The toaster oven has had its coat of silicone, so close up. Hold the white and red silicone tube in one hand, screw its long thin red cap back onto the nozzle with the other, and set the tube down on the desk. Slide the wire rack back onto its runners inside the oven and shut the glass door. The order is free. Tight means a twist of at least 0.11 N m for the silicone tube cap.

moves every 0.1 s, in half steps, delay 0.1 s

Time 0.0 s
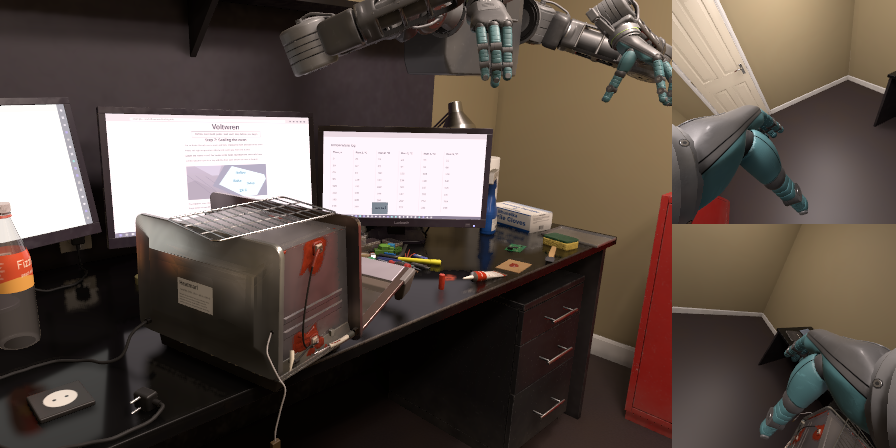C515 R565499488508599489483490402096t515488623i521606624m504606625r487607622e483485542 L655508544479596481438502579096t515512623i521394624m504394625r487393622e711485637

hold
B500498496
B500492486
B500483472
B501474459
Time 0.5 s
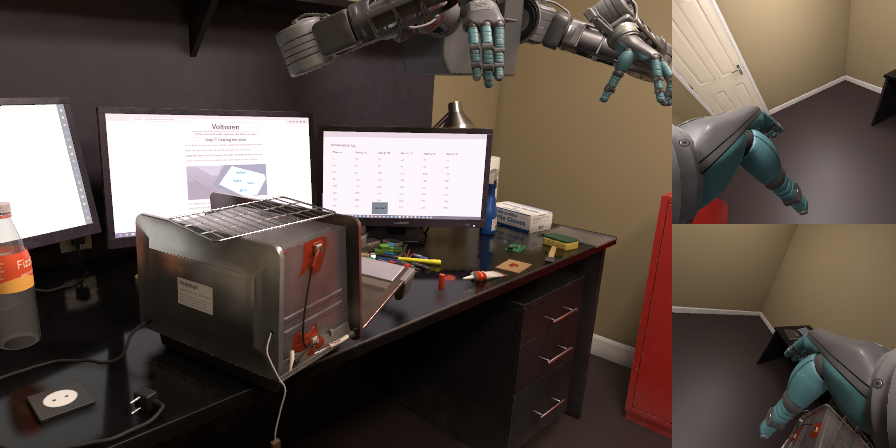C515 R560500487508599488480490402096t515488623i521606624m504606625r487607622e481485543 L651508541478596482441502580096t515512623i521394624m504394625r487393622e710485634

B502467447
B503461437
B505457430
B508455426
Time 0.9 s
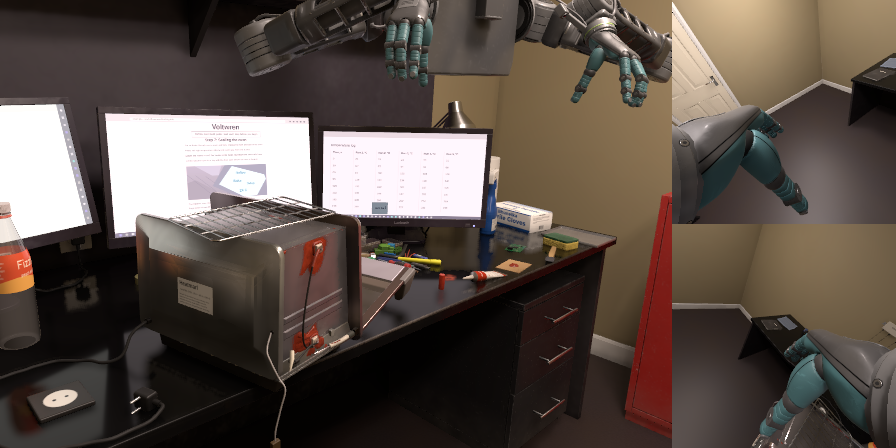C515 R519499483506599487462490408096t515488623i521606624m504606625r487607622e451485555 L618508518475596486457502590096t515512623i521394624m504394625r487393622e693485597

B511454425
B513456427
B514460431
B514465438
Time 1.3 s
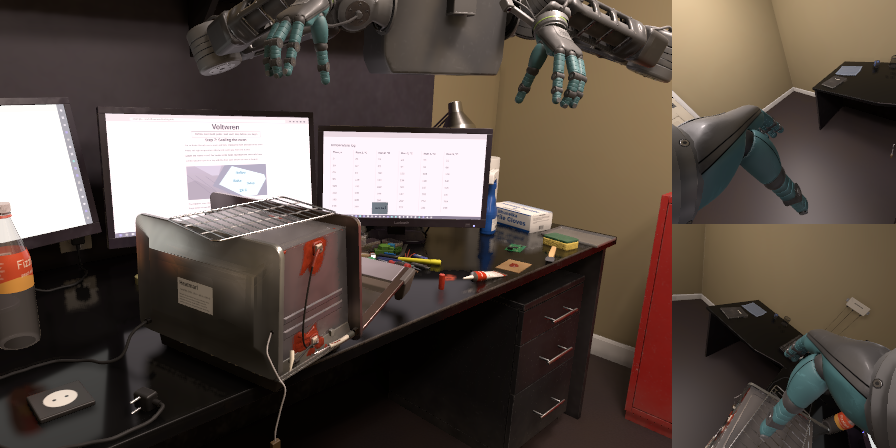C515 R480499484503599486445490417096t515488623i521606624m504606625r487607622e430486566 L584508499473596491476502597096t515512623i521394624m504394625r487393622e676485567

B514471447
B512478458
B509485471
B505493485
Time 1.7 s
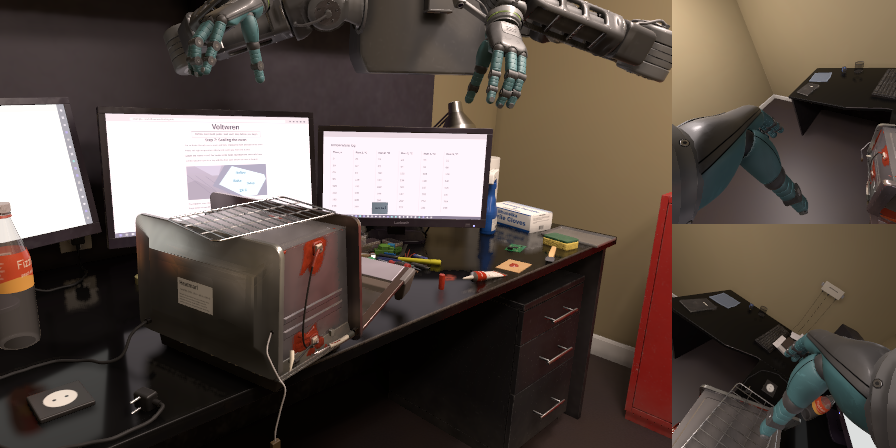C515 R452499489501599486433490426096t515488623i521606624m504606625r487607622e413486578 L557508488472596496490502600096t515512623i521394624m504394625r487393622e656485539

hold
hold
hold
hold
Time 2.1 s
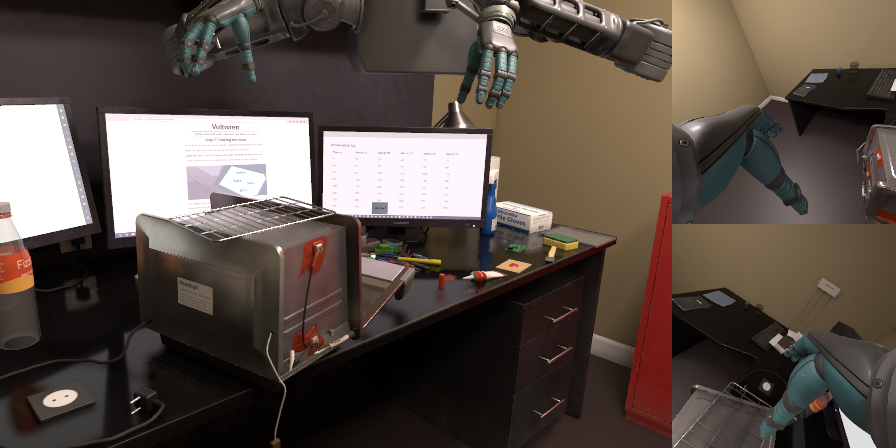C515 R450500489501599486432490427096t515488623i521606624m504606625r487607622e411485580 L555508487472596496492502600096t515512623i521394624m504394625r487393622e653485535

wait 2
Lr500503501
Li501500500m501500500r500525500
Li502500500m502500500r501555484
Li502500500r502559458
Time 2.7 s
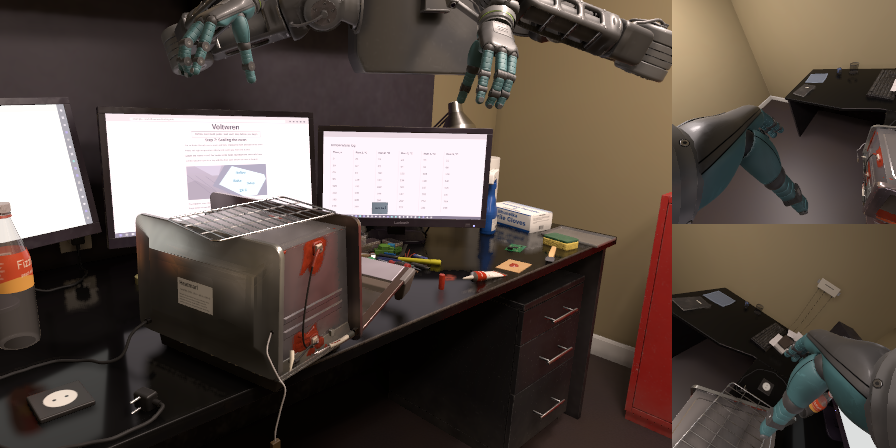C515 R450499489501599486432490427096t515488623i521606624m504606625r487607622e411485580 L555508487472596496492502600096t515512623i521394624m504394625r487401623e653485535

Lr502537446
Lr501511464
Lr501501485
Lr501500496
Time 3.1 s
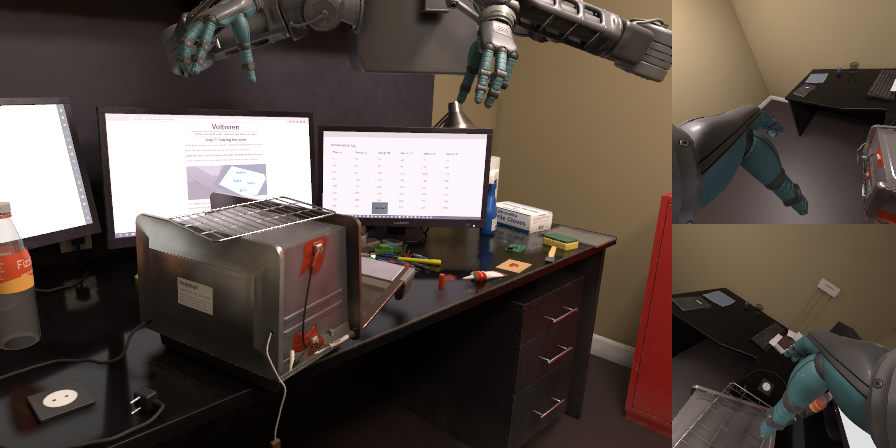C515 R450499489501599486432490427096t515488623i521606624m504606625r487607622e411485580 L555508487472596496492502600096t515512623i523394624m506394625r489459569e653485535

hold
Rr500498500
Ri501500500m501500500r500475500
Ri502500500m502500500r501445484
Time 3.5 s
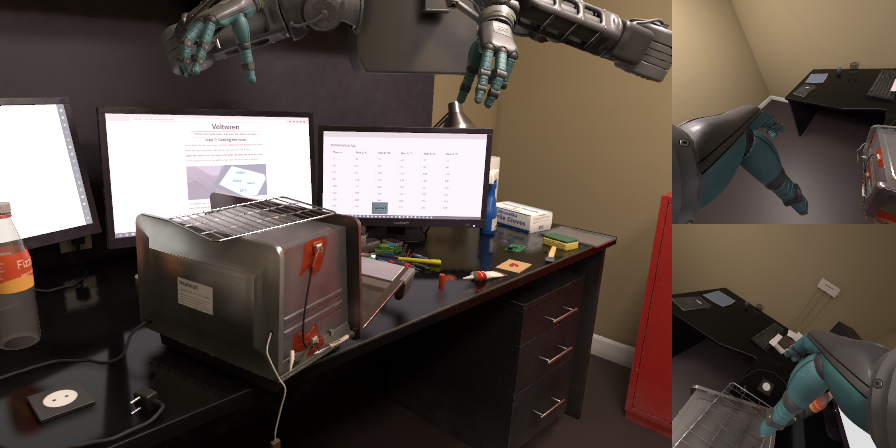C515 R450499489501599486432490427096t515488623i521606624m504606625r487605622e411485580 L555508487472596496492502600096t515512623i523394624m506394625r490459567e653485535

Ri502500500r502441459
Rr502462446
Rr501489464
Rr501499484
